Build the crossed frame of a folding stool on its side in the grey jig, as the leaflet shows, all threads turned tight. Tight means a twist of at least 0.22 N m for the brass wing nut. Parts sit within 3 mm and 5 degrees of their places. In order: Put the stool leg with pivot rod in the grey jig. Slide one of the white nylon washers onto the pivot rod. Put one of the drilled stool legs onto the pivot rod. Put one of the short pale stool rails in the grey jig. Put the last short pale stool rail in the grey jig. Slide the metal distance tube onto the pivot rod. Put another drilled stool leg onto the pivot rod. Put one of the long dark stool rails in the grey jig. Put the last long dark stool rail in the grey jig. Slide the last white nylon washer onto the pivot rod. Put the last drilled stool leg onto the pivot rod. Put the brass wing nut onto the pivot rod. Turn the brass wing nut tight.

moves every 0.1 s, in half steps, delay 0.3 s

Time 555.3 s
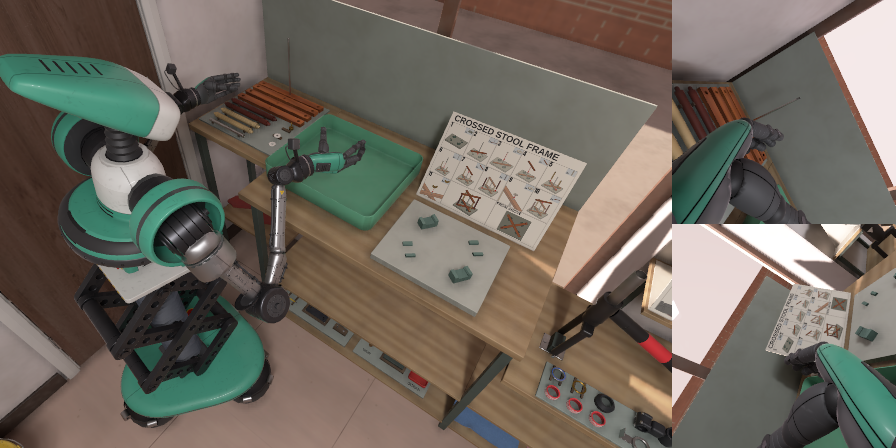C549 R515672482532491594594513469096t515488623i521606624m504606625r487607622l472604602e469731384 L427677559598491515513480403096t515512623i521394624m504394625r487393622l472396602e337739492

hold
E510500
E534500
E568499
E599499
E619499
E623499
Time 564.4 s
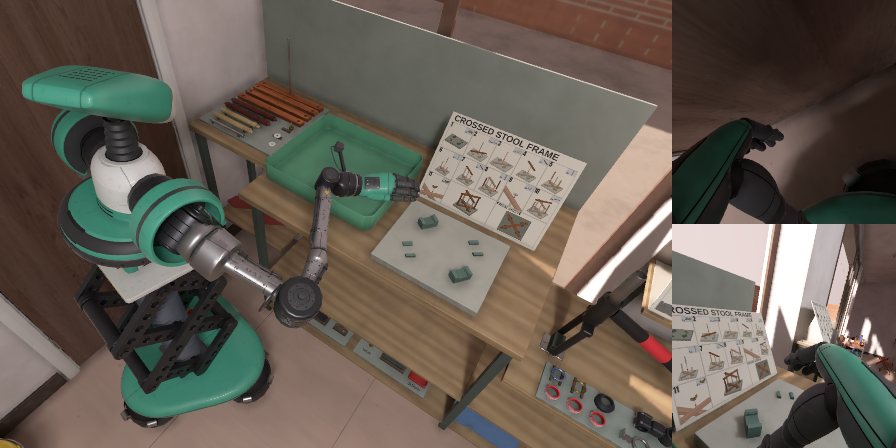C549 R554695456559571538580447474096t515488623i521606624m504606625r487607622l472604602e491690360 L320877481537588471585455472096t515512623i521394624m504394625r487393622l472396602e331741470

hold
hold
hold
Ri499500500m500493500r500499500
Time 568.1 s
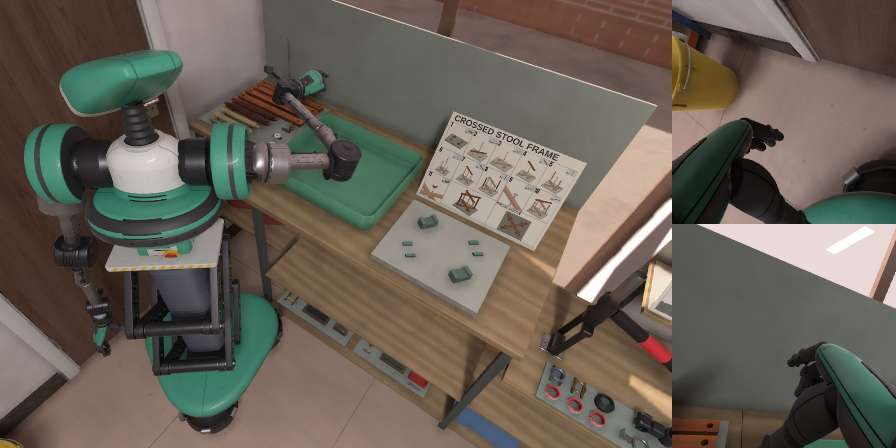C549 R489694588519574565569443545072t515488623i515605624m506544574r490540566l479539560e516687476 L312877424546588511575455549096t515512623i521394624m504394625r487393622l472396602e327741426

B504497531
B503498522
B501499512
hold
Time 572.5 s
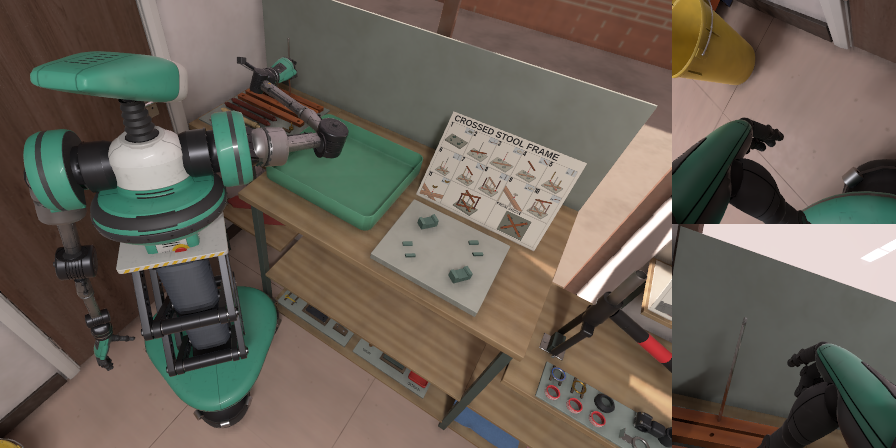C549 R463694604508574567560443556072t515488623i515605624m506544574r490540566l479539560e507687501 L317877413543588519566455560096t515512623i521394624m504394625r487393622l472396602e331741417

R519520523488492510500t500515501i500486501
R521522524486492511500t500512500i500488500
R522524528486492511500t500510500i500488500
R522528532484490511500t500512500i500489500
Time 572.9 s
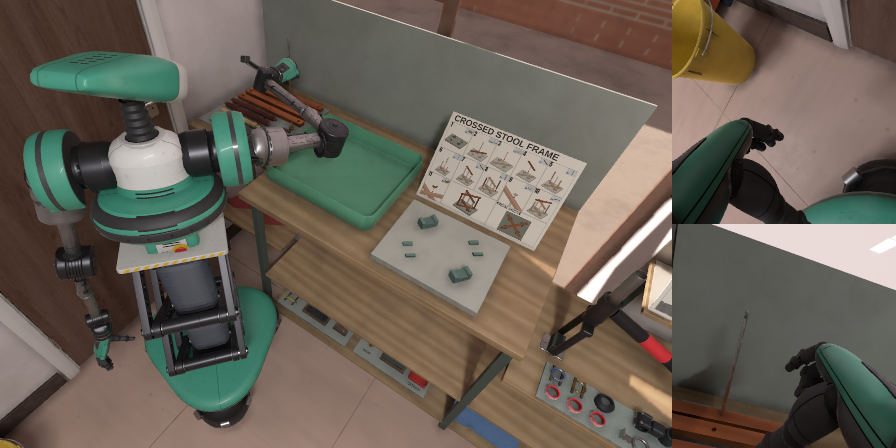C549 R465697607503578563561448560061t515493624i515594625m506544574r490540566l479539560e507687501 L317877413543588519566455560096t515512623i521394624m504394625r487393622l472396602e331741417

R525530534482490514500t500512500i500488500
R524528532484492513500t500510500i500495500
R522526530486492511500t500509500i500495500
R519526527486492511500t500500499i500496499
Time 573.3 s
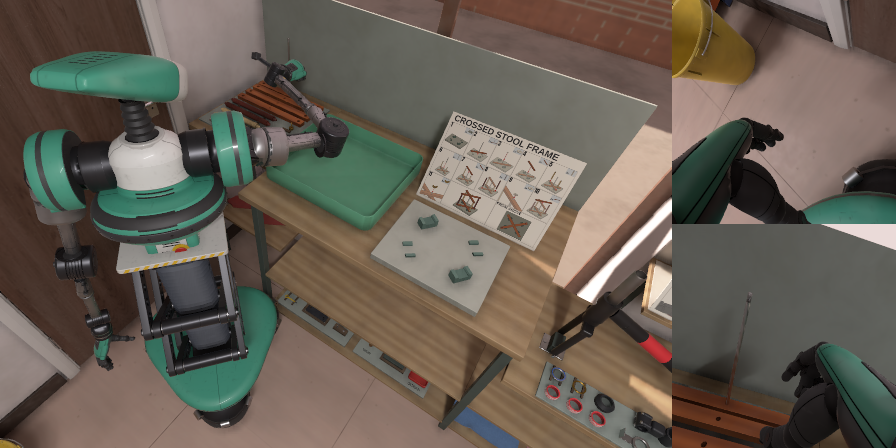C549 R469702612495583555560459568041t515506625i515580626m506544574r490540566l479539560e507687501 L317877413543588519566455560096t515512623i521394624m504394625r487393622l472396602e331741417

R519522525486492511500t501511498i502484497m500500498r500500498l500500498
R517520523489494508500t500502500i500499500m499500500r500500499l501500500
R514516520491496506500t499503501m500500501
R511516514493496505500t499500501m500500501r500500501l500500501
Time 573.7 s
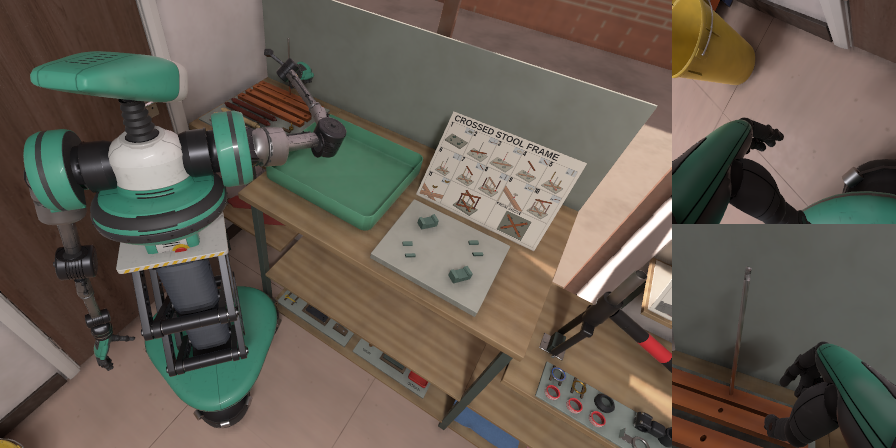C549 R474710619483589542558475577023t515519625i515571625m506544574r490540566l479539560e505688504 L317877413543588519566455560096t515512623i521394624m504394625r487393622l472396602e331741417

R508510511495496505500
R505506505496498503500
hold
hold
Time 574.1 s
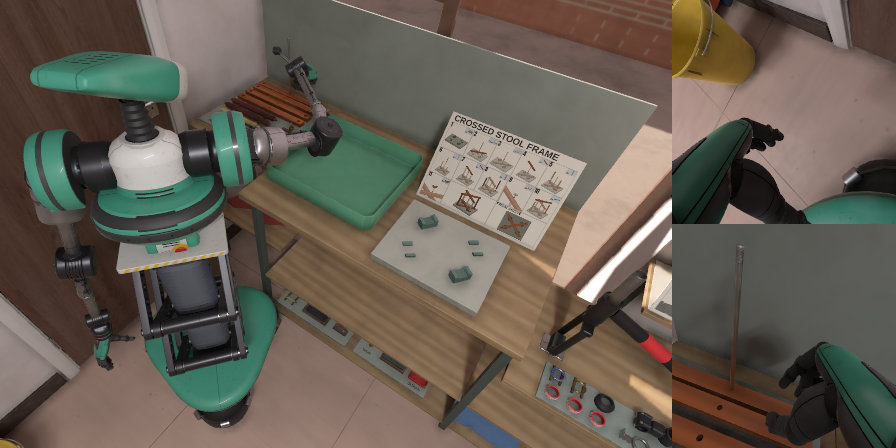C549 R477714623476591534556484581019t515522625i516569625m506544575r490540566l479539559e502690507 L317877413543588519566455560096t515512623i521394624m504394625r487393622l472396602e331741417

R500498500
R499500504
R490510520
R479522537
R469532553
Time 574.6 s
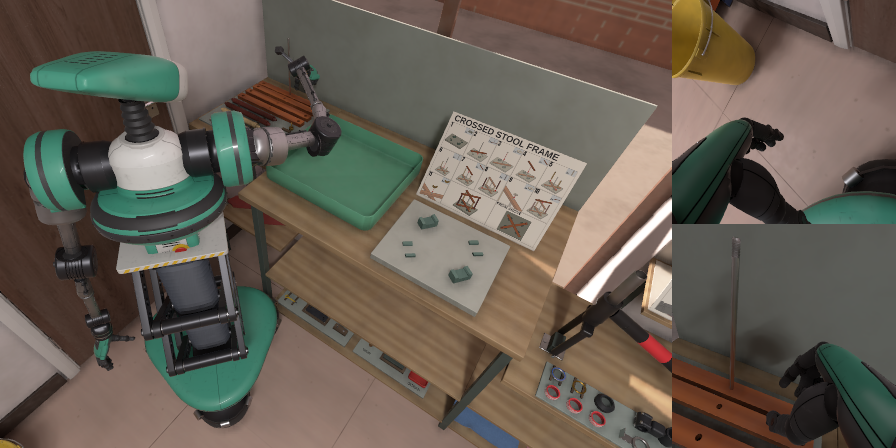C549 R477714624475591533556486582018t515523625i516570625m506544574r490540566l478539560e501690508 L317877413543588519566455560096t515512623i521394624m504394625r487393622l472396602e331741417

R465538560
R463536560
R465532553500500498500
R474526544
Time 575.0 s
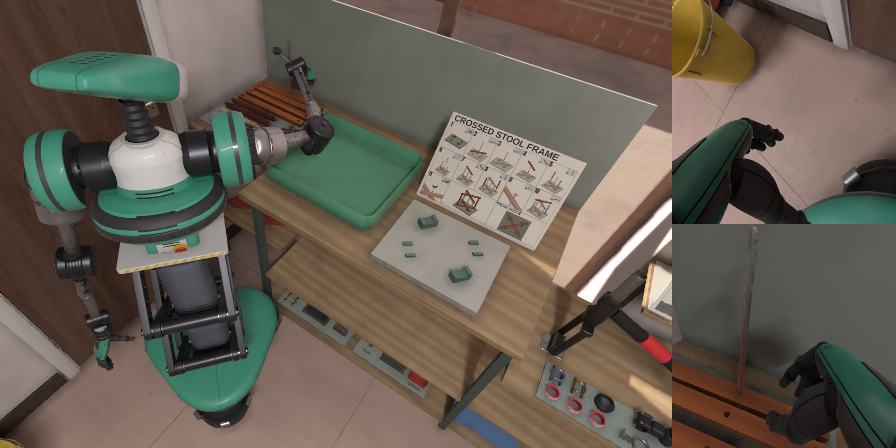C549 R474719631474591532556487582018t515523625i516570625m506544574r490540566l478539560e494694514 L317877413543588519566455560096t515512623i521394624m504394625r487393622l472396602e331741417

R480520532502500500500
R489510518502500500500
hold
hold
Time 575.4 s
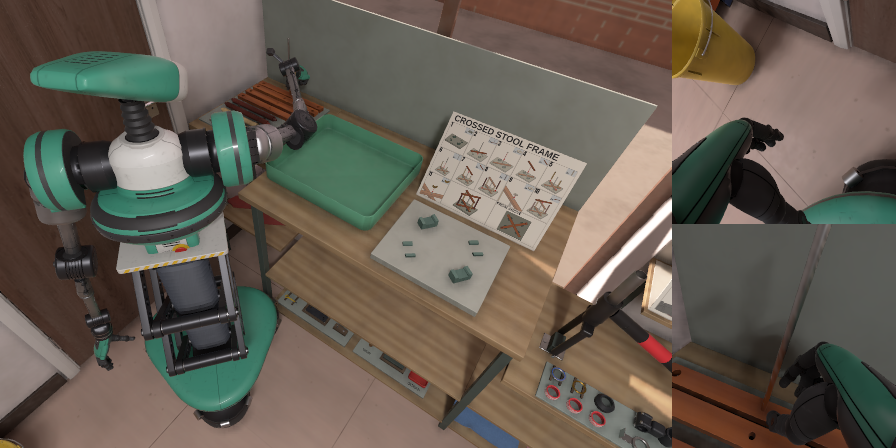C549 R467725642475591531555487582018t515523625i516570625m506544574r490540566l478539560e481695524 L317877413543588519566455560096t515512623i521394624m504394625r487393622l472396602e331741417

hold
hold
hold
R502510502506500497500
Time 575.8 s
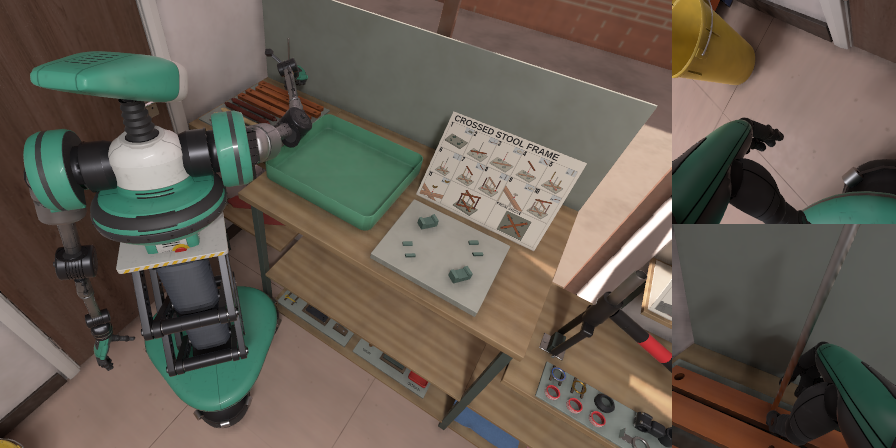C549 R465727645475591532555487582018t515523625i516570625m506544574r490540566l478539560e478695525 L317877413543588519566455560096t515512623i521394624m504394625r487393622l472396602e331741417

R504520501511500492500
R506526501513500491500
R504524499513500491500
R504524499511500494500e512510490
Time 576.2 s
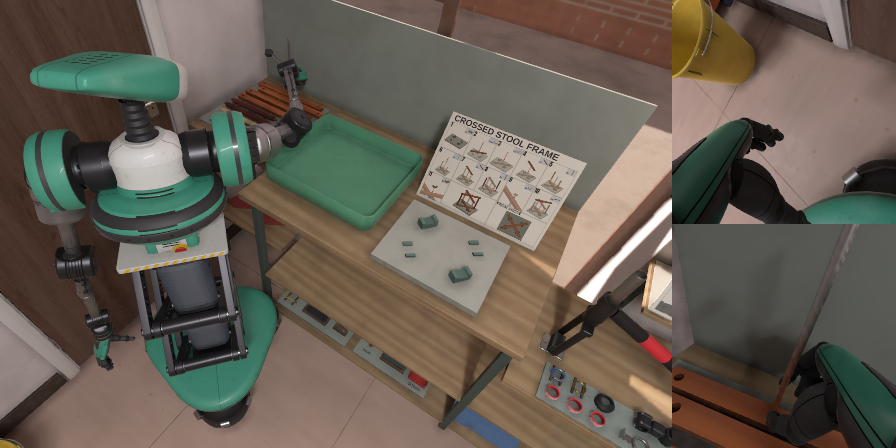C549 R465728645475591533555485582018t515523625i516570625m506544574r490540566l478539560e478695525 L317877413543588519566455560096t515512623i521394624m504394625r487393622l472396602e331741417

R502520500507500497500
R502516500
R500512500
R500514502500500498500t500499500
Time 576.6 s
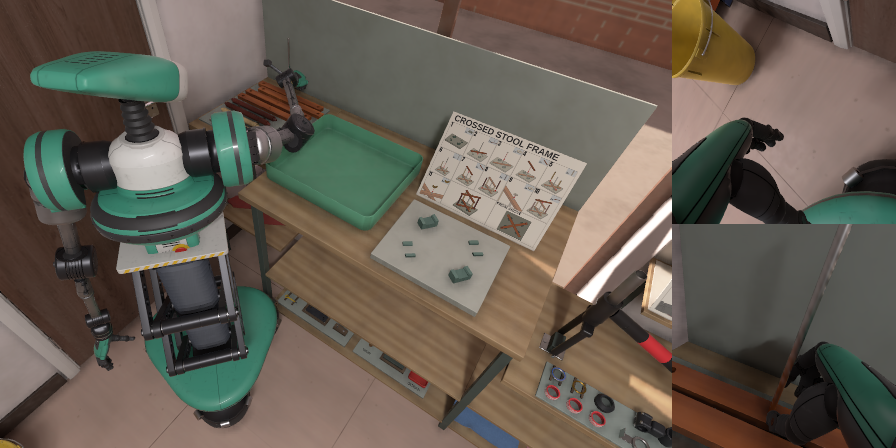C549 R466732646480589541554475581018t515523625i516570625m506544574r490540566l478539560e480699522 L317877413543588519566455560096t515512623i521394624m504394625r487393622l472396602e331741417

R501516506t499498500
R503518507
R506520509
R506520511t498497501
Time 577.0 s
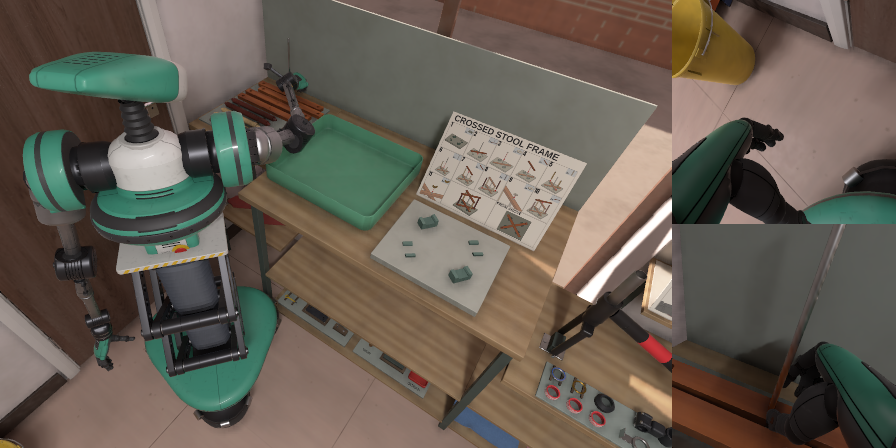C549 R467734645481588543553472580017t516525624i516570625m506544574r490540566l478539560e480699522 L317877413543588519566455560096t515512623i521394624m504394625r487393622l472396602e331741417

R506520511t497498501
R506518509t496498501
R505516507
R503510504t495499500
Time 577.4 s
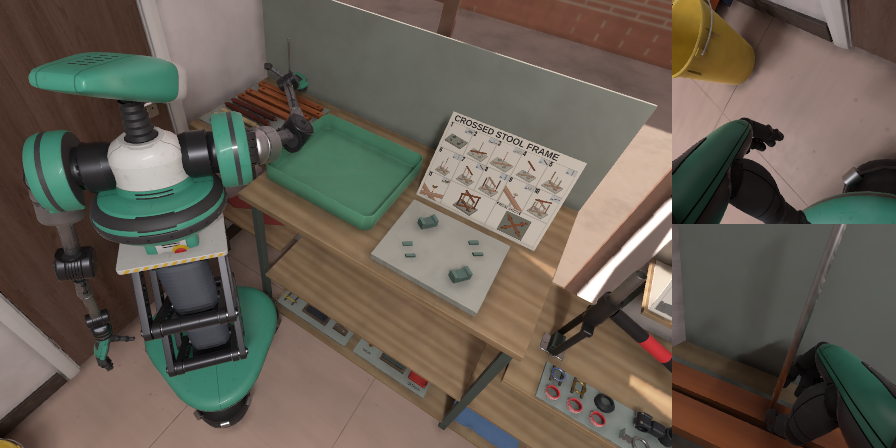C549 R467735646481588543553473580018t517524624i516570625m506544574r490540566l478539560e479699523 L317878413543588519566455560096t515512623i521394624m504394625r487393622l472396602e331741417

R500504502
R502492502498500500500t495499500
R504480499494500503500
R502472502491502506500t498500500
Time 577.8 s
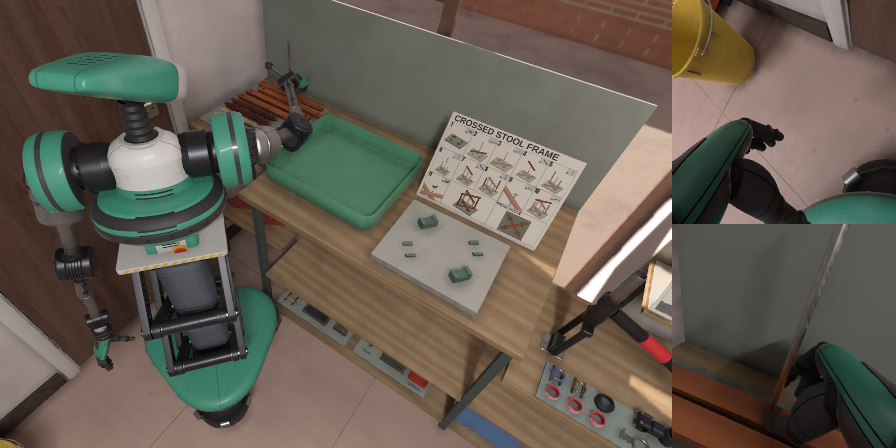C549 R467734647481589542553473580019t517522625i516570625m506544574r490540566l478539560e479698523 L317878413543588519566455560096t515512623i521394624m504394625r487393622l472396602e331741417

R500472502489500508500t502501500
R500476502489500508500t503502500
R502482502489500508500
R500488502
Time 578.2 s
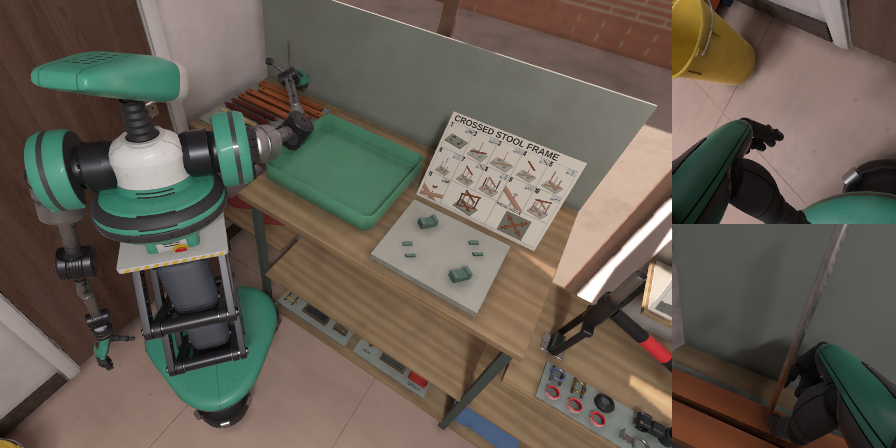C549 R468731647479590539554477581020t512521625i516570625m506544574r490540566l478539560e479697524 L317877413543588519566455560096t515512623i521394624m504394625r487393622l472396602e331741417

hold
R500498500498500500500
hold
R500500500
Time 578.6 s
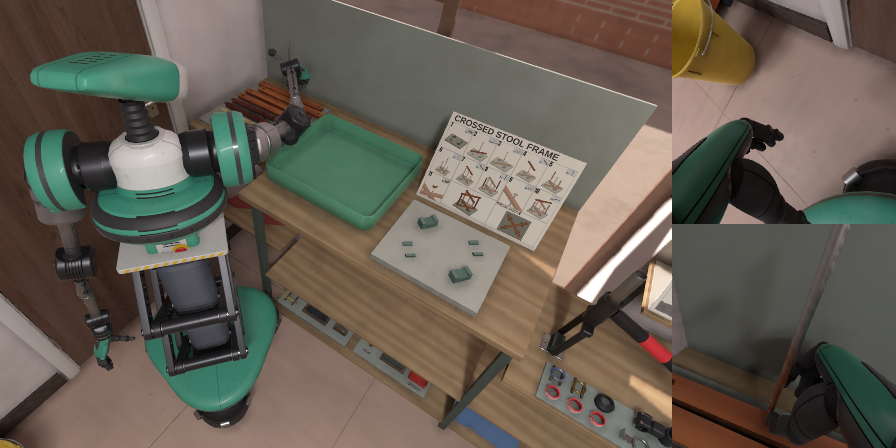C549 R468727647474591533555486582019t514522625i516570625m506544574r490540566l478539560e476693527 L317877413543588519566455560096t515512623i521394624m504394625r487393622l472396602e331741417

R500502500502500500500t501502499
R500510498505500495500
R497518496509498492500
R497524496513498491500
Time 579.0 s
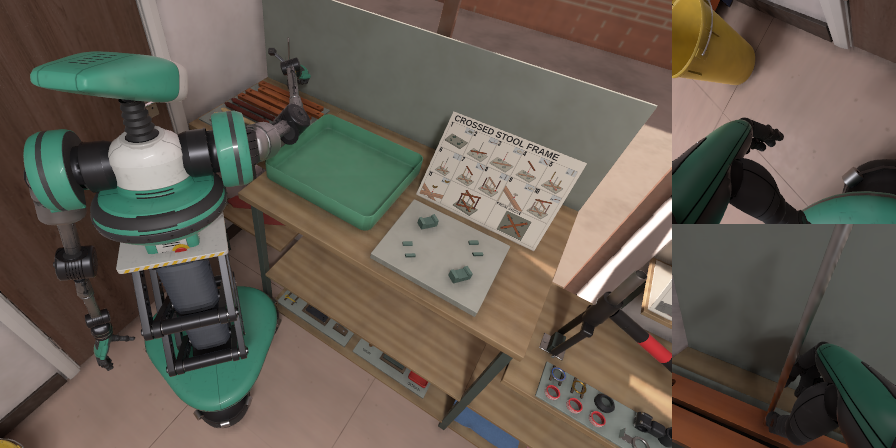C549 R468727647474591532555487582019t515522625i516570625m506544574r490540566l478539560e476693527 L317877413543588519566455560096t515512623i521394624m504394625r487393622l472396602e331741417

R497526494513498493500
R497524494511498494500
R497522496507498495500
R496516499t500499501
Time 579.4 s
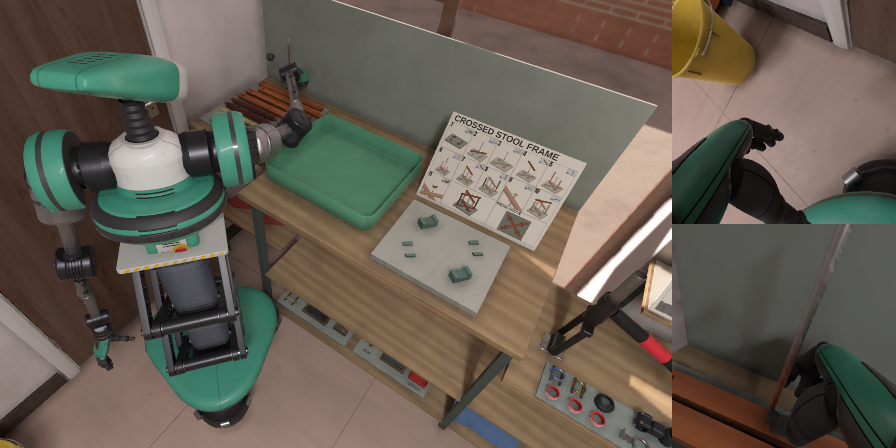C549 R467730647478590537554479582018t515524624i516570625m506544574r490540566l478539560e478696525 L317877413543588519566455560096t515512623i521394624m504394625r487393622l472396602e331741417

R498514500502500500500
R500514500
R500518502
R503520506t499496501
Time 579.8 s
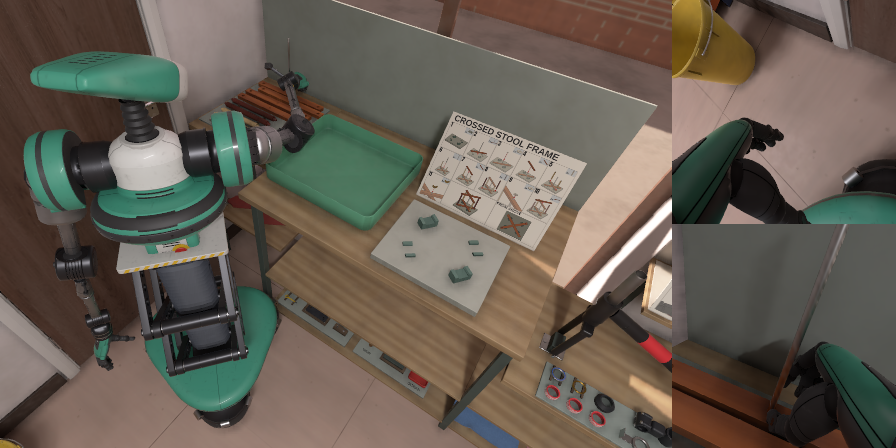C549 R467734646481589542552473581017t515525624i516570625m506544574r490540566l478539560e480699522 L317877413543588519566455560096t515512623i521394624m504394625r487393622l472396602e331741417

R504520509t498495501
R504522511
R504522511t497495501
R503520507t497496500
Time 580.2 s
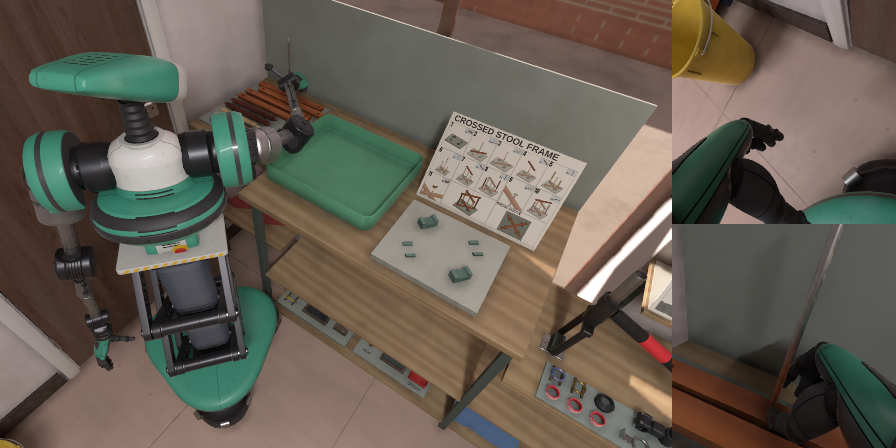C549 R467735646480588543552472581016t517526624i516570625m506544574r490540566l478539560e480699522 L317878413543588519566455560096t515512623i521394624m504394625r487393622l472396602e331741417

R503516506t496497500
R501510504
R500502500
R500492500496500501500t496498501
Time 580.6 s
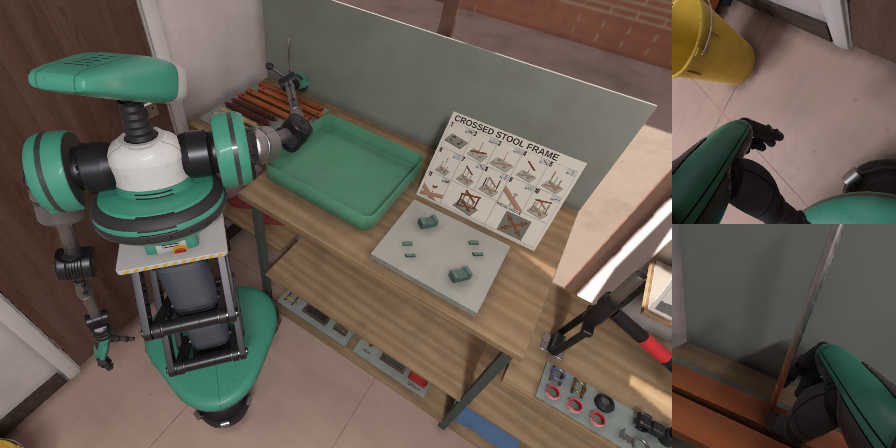C549 R467734647480588543552472581019t517523624i516570625m506544574r490540566l478539560e478699523 L317878413543588519566455560096t515512623i521394624m504394625r487393622l472396602e331741417

R502480500493500503500
R502474502491500506500t499500500
R502472502489500506500t502502500
R500476502489500506500t503503500
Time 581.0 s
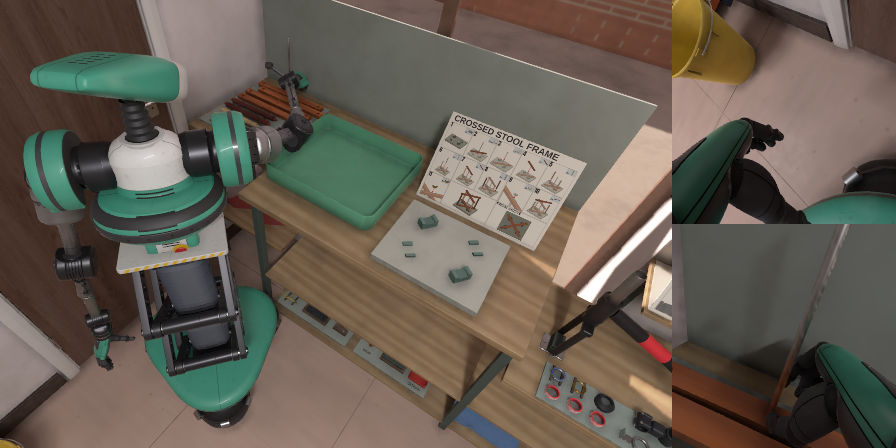C549 R467734647480589541552474581020t514521624i516570625m506544574r490540566l478539560e479699523 L317878413543588519566455560096t515512623i521394624m504394625r487393622l472396602e331741417

R500480502489500506500t502502500
R500488502
R500494500498500502500
Rt501501499
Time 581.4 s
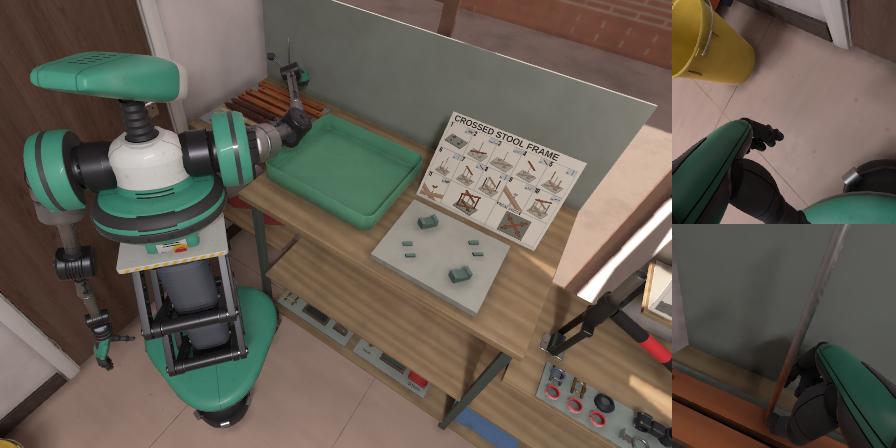C549 R468729647476590535553481583020t513522625i516570625m506544574r490540566l478539560e477695526 L317877413543588519566455560096t515512623i521394624m504394625r487393622l472396602e331741417

hold
R500502500
R500512498505500495500
R497522496511500492500e517514484
